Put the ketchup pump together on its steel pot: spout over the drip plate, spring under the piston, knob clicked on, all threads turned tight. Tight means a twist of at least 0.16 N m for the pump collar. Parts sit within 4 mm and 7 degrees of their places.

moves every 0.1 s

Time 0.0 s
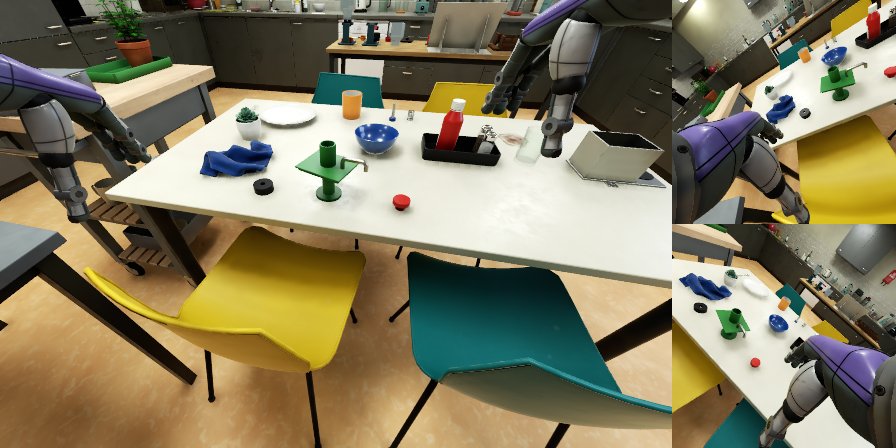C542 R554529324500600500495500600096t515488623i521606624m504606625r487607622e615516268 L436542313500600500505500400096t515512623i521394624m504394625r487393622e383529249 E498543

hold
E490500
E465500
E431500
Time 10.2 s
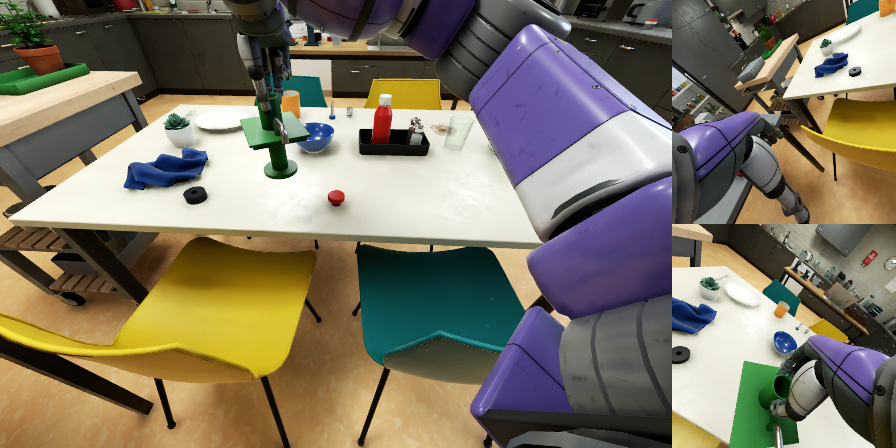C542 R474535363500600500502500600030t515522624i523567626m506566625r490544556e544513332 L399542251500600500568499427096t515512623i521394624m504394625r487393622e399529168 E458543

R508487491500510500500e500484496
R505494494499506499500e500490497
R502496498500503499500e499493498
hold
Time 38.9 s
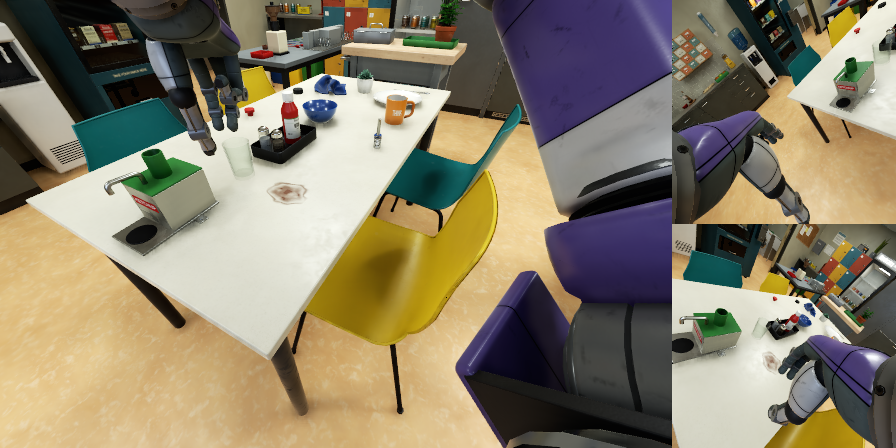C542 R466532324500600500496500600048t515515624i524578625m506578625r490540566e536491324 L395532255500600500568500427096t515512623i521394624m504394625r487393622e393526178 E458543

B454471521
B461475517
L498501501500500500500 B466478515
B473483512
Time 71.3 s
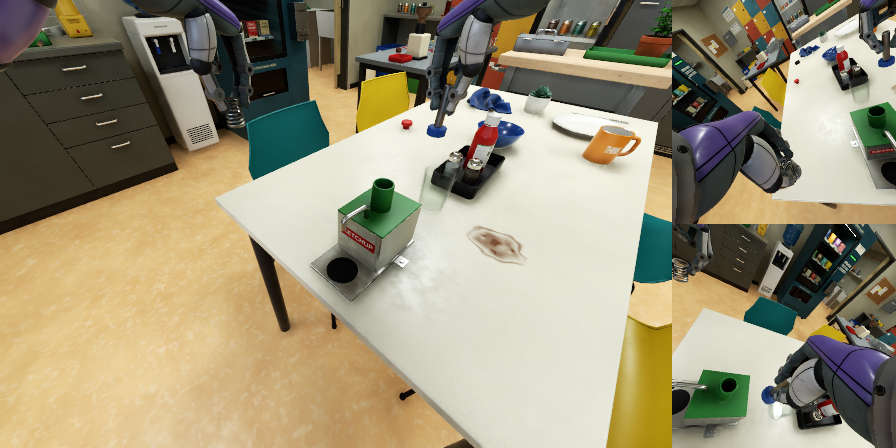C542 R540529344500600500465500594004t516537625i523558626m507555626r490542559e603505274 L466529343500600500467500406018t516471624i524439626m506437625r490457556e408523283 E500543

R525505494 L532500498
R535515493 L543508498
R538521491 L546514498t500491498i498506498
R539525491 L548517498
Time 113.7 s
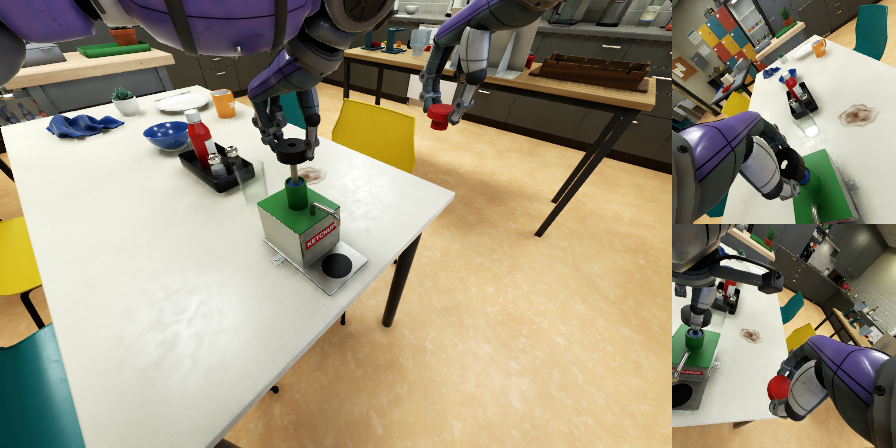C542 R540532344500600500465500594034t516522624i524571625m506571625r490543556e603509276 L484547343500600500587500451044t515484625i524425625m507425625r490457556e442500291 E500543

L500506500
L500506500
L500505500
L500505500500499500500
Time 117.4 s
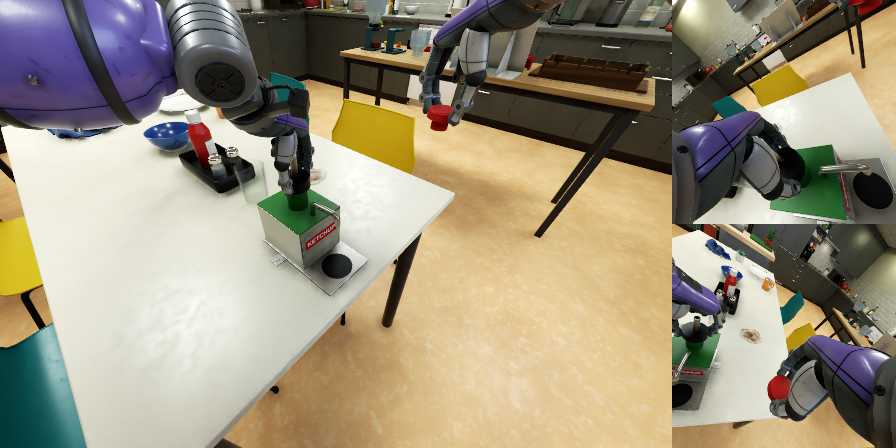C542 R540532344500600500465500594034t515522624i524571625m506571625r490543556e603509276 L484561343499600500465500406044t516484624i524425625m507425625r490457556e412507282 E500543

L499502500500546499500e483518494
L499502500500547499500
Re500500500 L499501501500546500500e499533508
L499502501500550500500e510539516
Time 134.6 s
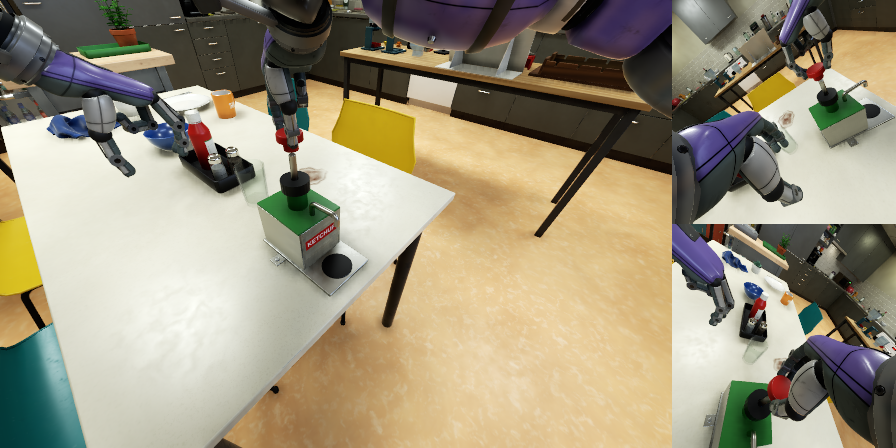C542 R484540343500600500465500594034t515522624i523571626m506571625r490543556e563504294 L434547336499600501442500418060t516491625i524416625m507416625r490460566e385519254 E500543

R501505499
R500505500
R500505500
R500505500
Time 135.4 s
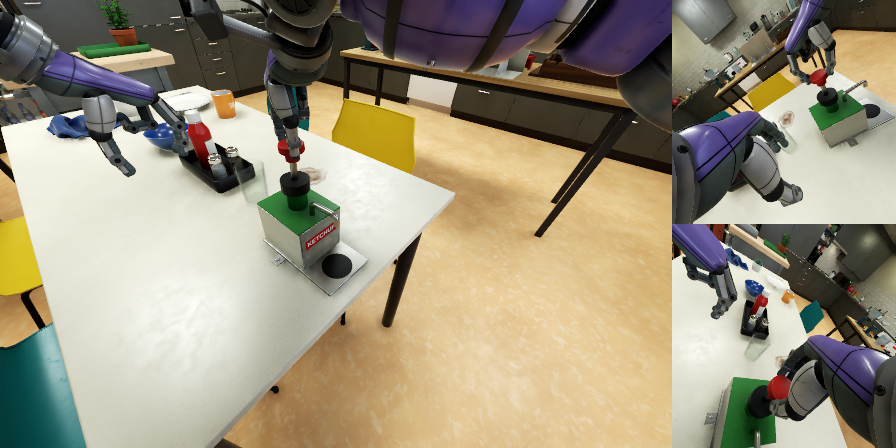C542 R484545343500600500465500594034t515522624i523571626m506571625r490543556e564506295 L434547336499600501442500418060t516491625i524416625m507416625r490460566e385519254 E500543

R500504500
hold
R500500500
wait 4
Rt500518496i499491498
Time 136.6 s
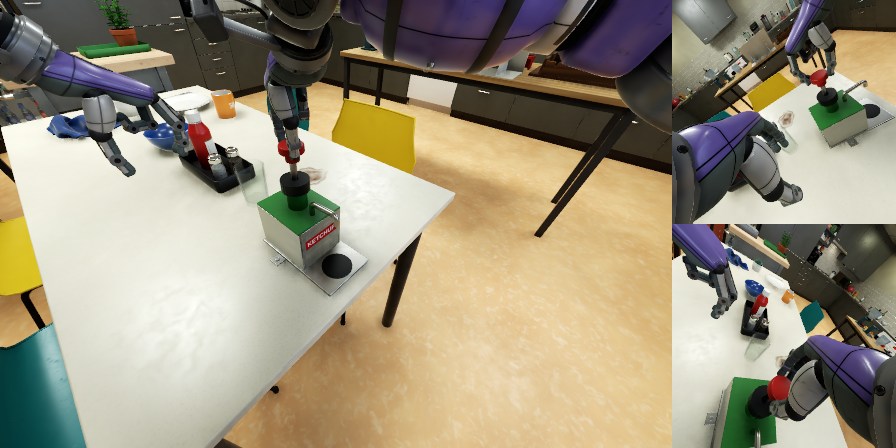C542 R484545343500600500465500594036t515521625i523572626m506572626r490543556e564506295 L434547336499600501442500418060t516491625i524416625m507416625r490460566e385519254 E500543

R500500500499499500500t500499500i500502500m500502500
R500499500t500498500i500502500m500502500
R501496501t500497500i500503500m500503500
R501491501t500496500i500505500m500505500r500498504
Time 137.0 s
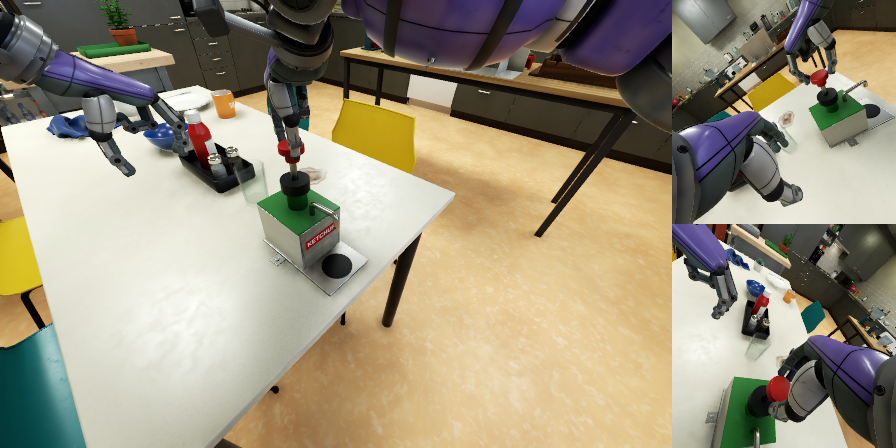C542 R484544343500600499464501593040t515519625i523574626m506574626r490543556e564506295 L434547336499600501442500418060t516491625i524416625m507416625r490460566e385519254 E500543

R501488500t500501500i501500500m500500499r500497509
R500489500t500509500i500492500m501491500r500498509
R500492500t500514500i500487500m501488500
R500495500t500513500i500487500m500488500
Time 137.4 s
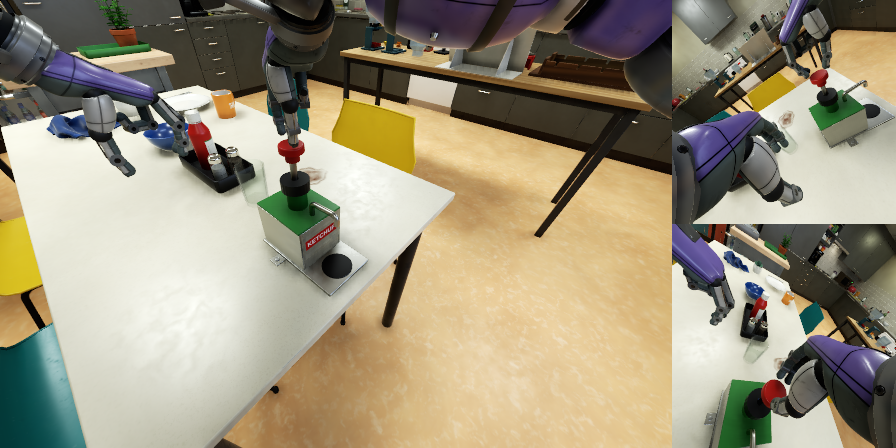C542 R484540343500600499464501593024t515527625i524566626m507566626r490540566e563504294 L434547336499600501442500418060t516491625i524416625m507416625r490460566e385519254 E500543

Rt500503499i500497499m500498499
Rt501508497i499495498m500495498r500500499
Rt500503500i500497500m500496500r500500501
R500501500t500503500i500498500m500498500r499500500
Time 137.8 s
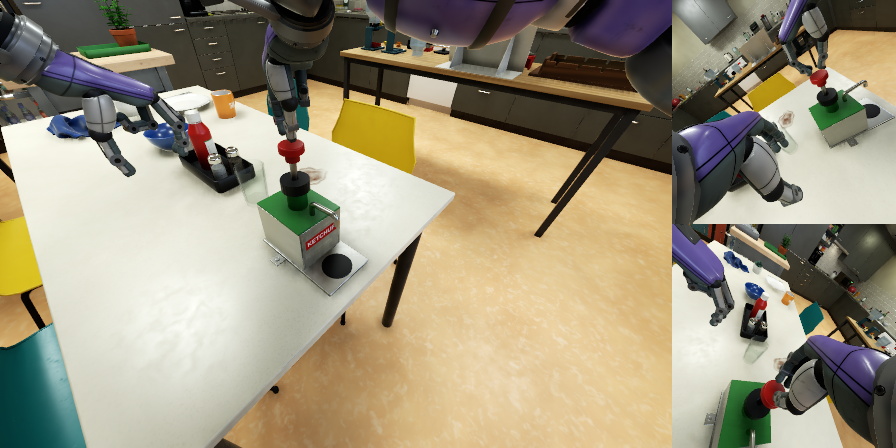C542 R484540343500600499464501593011t516534624i524560625m507560625r490540566e563504294 L434547336499600501442500418060t516491625i524416625m507416625r490460566e385519254 E500543

R500502500t500507498i500496499m499497499r500500498
R500503500t500498500i500501500m500501500r500499500
R500503500t500503499i500498500m500498500r501500500
R500503500t499497502i500501501m500500501r500500501
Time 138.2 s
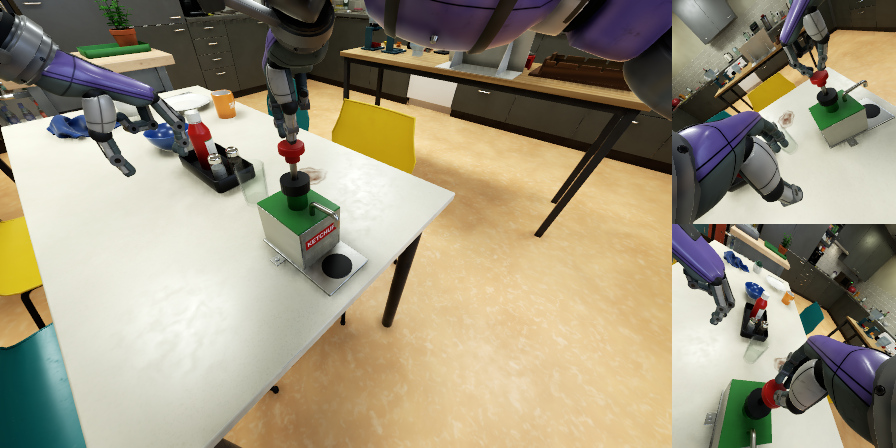C542 R484541343500600499464501593008t516536623i524559625m506560625r490540565e563504294 L434547336499600501442500418060t516491625i524416625m507416625r490460566e385519254 E500543

R500504500t500502500i500499500m500499500
R500505500t501508498i499496499m500496499r500501498
R500505500t500499500i500500501m500500501r500500501
R500507500i500501501m500501501r500500501
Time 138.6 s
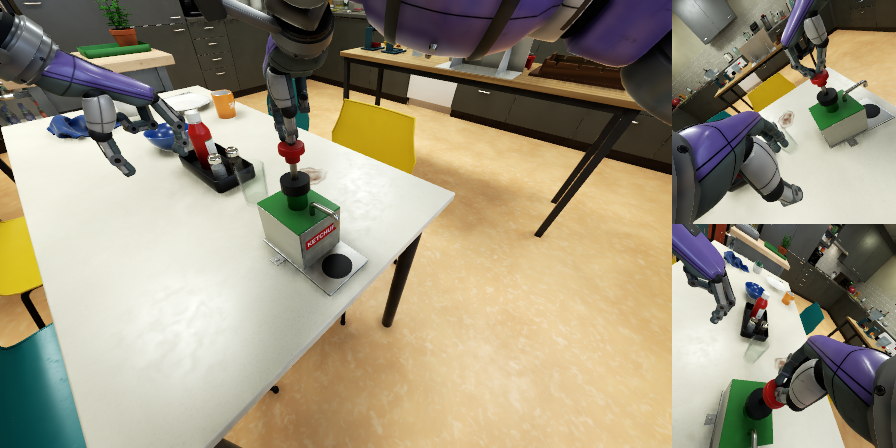C542 R484542343500600500464500593004t516539623i523557625m506558625r490540565e563505294 L434547336499600501442500418060t516491625i524416625m507416625r490460566e385519254 E500543

R501509500t499494502i501503501
R501512500
R501514500
R501517500t499496501i501503501m500502501
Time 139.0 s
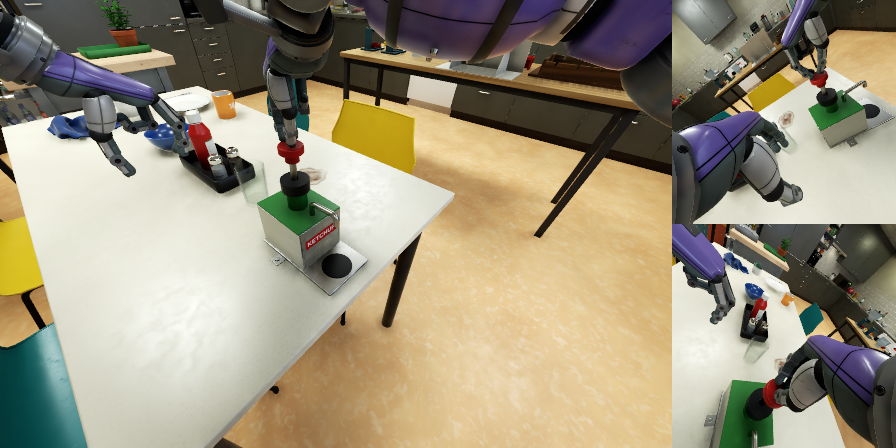C542 R484542344499600501464499593006t515537623i523558625m506558625r490540566e564505295 L434547336499600501442500418060t516491625i524416625m507416625r490460566e385519255 E500543

R501519500i501504501m500502501
R501520501t499495502
Rt499494502m500503501
Rt499493502
R501519501t499492502i501504501
Rt499491502
R501514501i501504502m500502502
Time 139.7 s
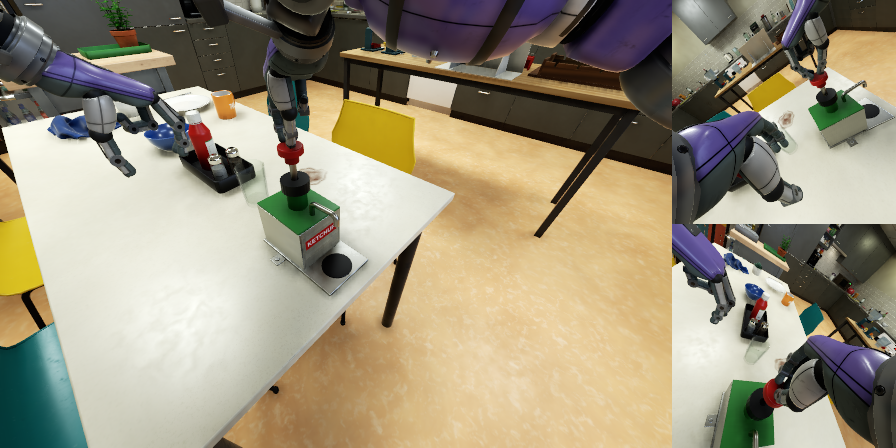C542 R484542344499600501464499593006t516538623i524558625m506559625r490540566e564505295 L434547336499600501442500418060t516491625i524416625m507416625r490460566e385519255 E500543

R501507501t498489503i501506502m500504502
R508498500t498482503i501513502m500511502
R519487498t499475501i501521501m501518501
R532484496t500479498i501524498m500519499
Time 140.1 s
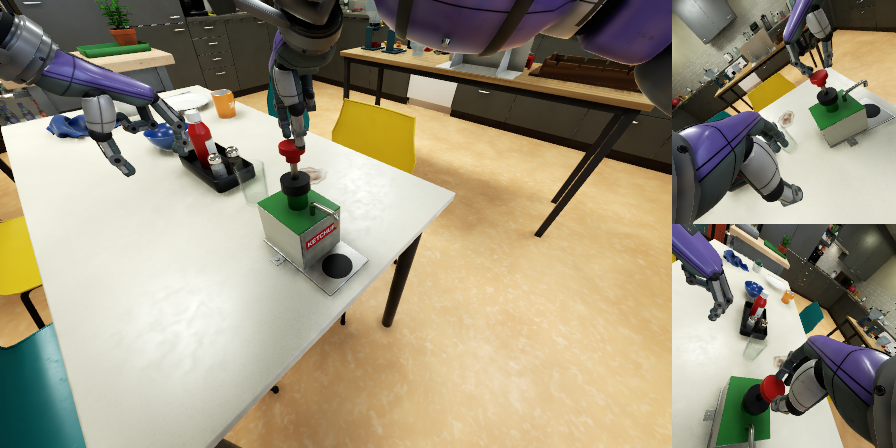C542 R486541343500600499464501593026t514525626i524567627m506566626r490540566e567504293 L434547336500600501442500418060t516491625i524416625m507416625r490460566e385519254 E500543

R542489493t501487498i499516498m500515499
R549496493i499507499
R550498493t501499500i499500501
R550499493e542505480
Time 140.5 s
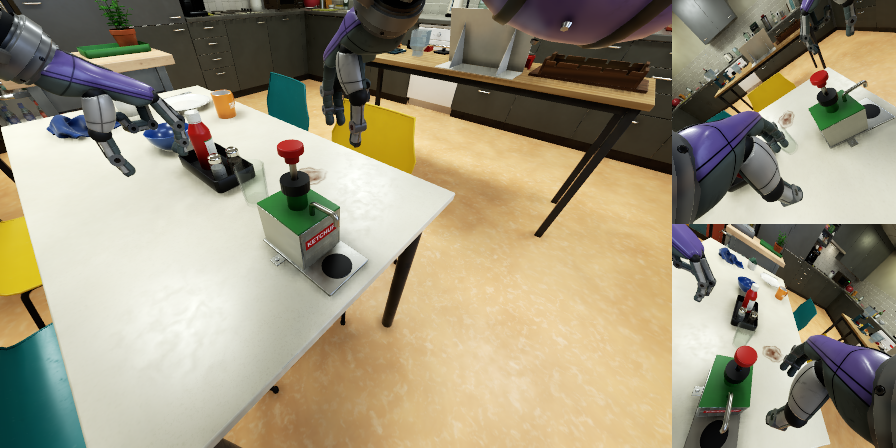C542 R507537340500600500464500593061t515509624i524586625m506584625r490540566e584505288 L434547336500600501442500418060t516491625i524416625m507416625r490460566e385519254 E500543

R548498493i500499500e540504477
R546498493
R543499494
R533500495
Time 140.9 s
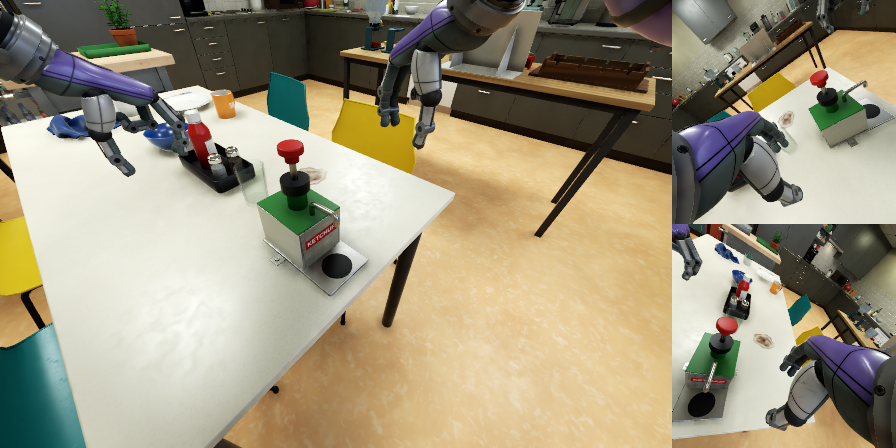C542 R525536338500600500464500593060t515509624i524584625m506584625r490540566e600508279 L434547336500600501442500418060t516491625i524416625m507416625r490460566e385519254 E500543

R522500497
R512500498
R505500499
hold
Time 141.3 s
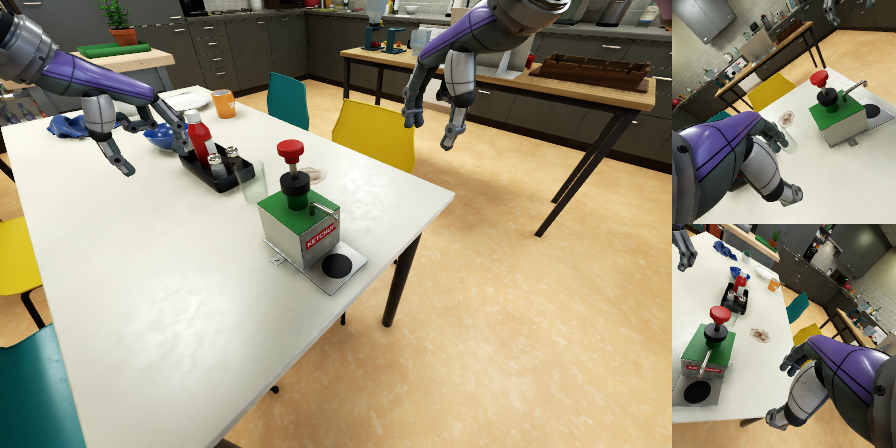C542 R534536336500600500464500593060t515509624i524584625m506584625r490540566e604509275 L434547336499600501442500418060t516491625i524416625m507416625r490460566e385519254 E500543

hold
hold
hold
hold
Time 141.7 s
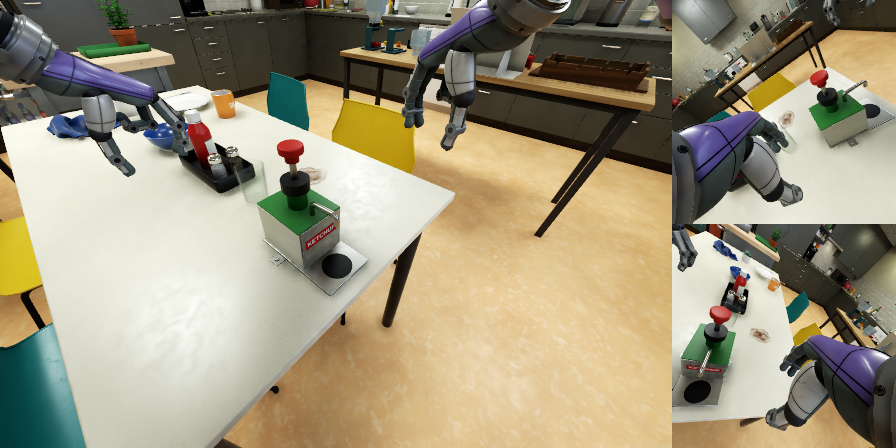C542 R534536336500600499464501593060t515509624i524584625m506584625r490540566e604509275 L434547336499600501442500418060t516491625i524416625m507416625r490460566e385519254 E500543

hold
hold
hold
hold
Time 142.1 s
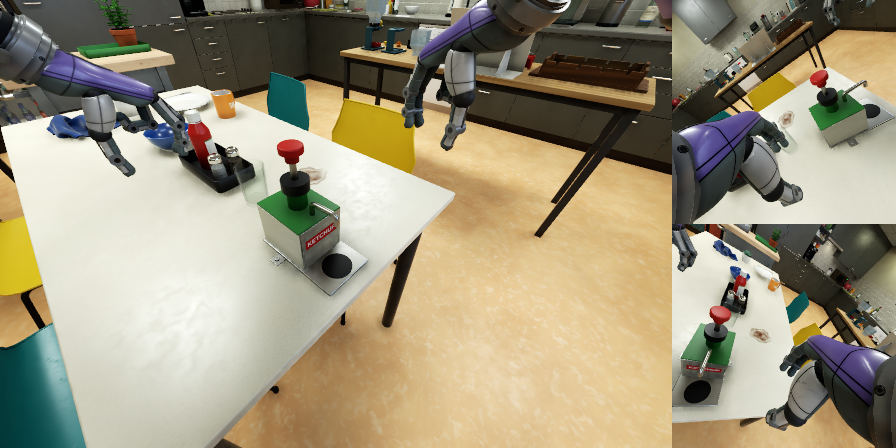C542 R534536336500600499464501593060t515509624i524584625m506584625r490540566e604509275 L434547336499600501442500418060t516491625i524416625m507416625r490460566e385519254 E500543

done
